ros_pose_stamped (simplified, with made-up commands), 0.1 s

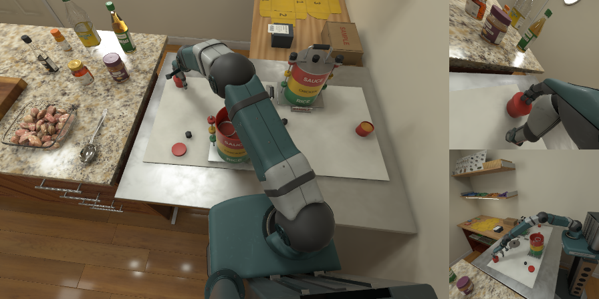R 744 310 66, 2 1 -100, 92 39 3, 66, tips 15 6 125, 24 87 126, 7 87 125. Base. Head -4 62. Camera 1 167 765, 47 -3 -88, -7 -100 0
pose: {position: {x: 0.7435, y: 0.3100, z: 0.0661}, orientation: {x: 0.550, y: 0.835, z: 0.011, w: 0.007}}
gripper: {position: 0.0659}
thumb: {thumb_x: 0.0151, thumb_y: 0.0059, thumb_z: 0.1247}
index: {index_x: 0.0239, index_y: 0.0867, index_z: 0.1256}
middle: {middle_x: 0.0065, middle_y: 0.0871, middle_z: 0.1248}
base: {forward: 0.0000, left: 0.0000, turn_left: 0.000}
head: {pan: -0.074, tilt: 1.086}

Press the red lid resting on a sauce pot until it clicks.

pose: {position: {x: 0.7419, y: 0.3090, z: 0.0506}, orientation: {x: 0.551, y: 0.835, z: 0.000, w: 0.001}}
gripper: {position: 0.0669}
thumb: {thumb_x: 0.0151, thumb_y: 0.0053, thumb_z: 0.1247}
index: {index_x: 0.0239, index_y: 0.0874, index_z: 0.1257}
middle: {middle_x: 0.0065, middle_y: 0.0878, middle_z: 0.1257}
